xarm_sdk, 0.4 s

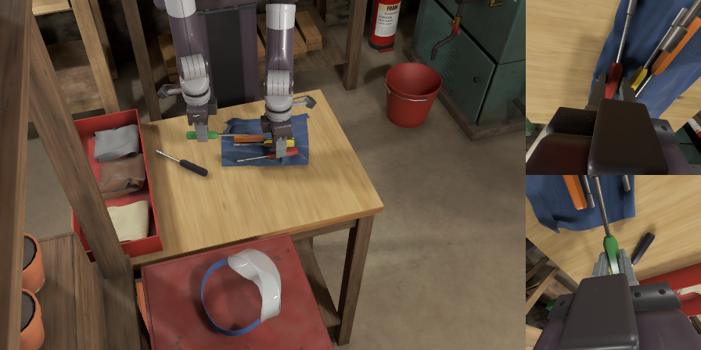R 470 -157 877, -1 1 -100, 97 -23 -1, 22. L 536 36 836, 0 0 -100, -100 2 0, 28. Base. Camera 1555 -219 1874, -66 14 -74, 23 97 -3
right.set_servo_cartesian([469.5, -157.0, 877.1, -179.3, -0.2, 76.6])
right.set_gripper_position(195)
left.set_servo_cartesian([535.9, 36.4, 835.8, 179.8, -0.2, -91.2])
left.set_gripper_position(249)
base.move(0.0, 0.0, 0.0)

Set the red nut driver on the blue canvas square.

right.set_servo_cartesian([469.5, -156.9, 877.3, -179.3, -0.2, 76.6])
right.set_gripper_position(0)
left.set_servo_cartesian([535.9, 35.9, 825.9, 179.8, -0.1, -91.2])
